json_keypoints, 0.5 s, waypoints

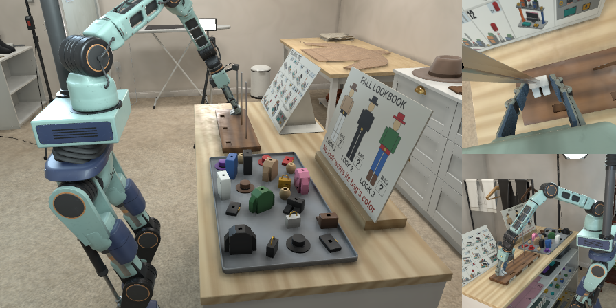R 504 471 56, 42 0 -91, 0 -100 0, 55. Base. Camera 319 -1039 586, 9 89 -45, 99 -11 -2
{"arm": {"points": [452.7, 471.7, 164.5, 503.8, 508.9, 55.8, 503.5, 433.6, 56.0]}, "base": [0.0, 0.0, 0.000]}

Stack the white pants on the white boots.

{"arm": {"points": [451.6, 469.5, 250.9, 502.6, 506.9, 142.2, 502.5, 431.5, 142.3]}}
